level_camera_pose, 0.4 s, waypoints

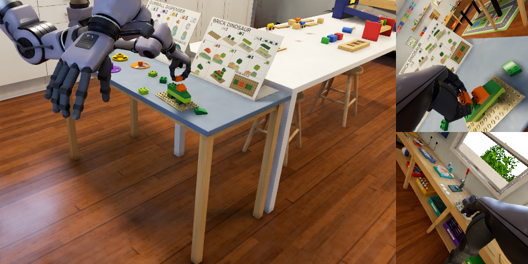R -195 331 683, -9 99 -11, -34 -13 -93, 96, tips 15 -12 123, 26 105 124, 5 106 125, -16 106 122, -40 102 103. L -45 567 1466, -11 97 20, -86 0 -50, 26, tips 16 -26 124, 22 -67 125, 5 -66 125, -12 -43 55, -28 -40 51. Base. Camera 677, 3 49 87, 100 -6 0
R451583421491599489466487407096t500500500i500500500m500500500r500500500l500500500 L489642616489597520414500450026t500500500i500500500m500500500r500500500l500500500 B500500500

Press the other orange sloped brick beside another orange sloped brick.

L488647617487597518420500441011t502476492i499513496m500511496
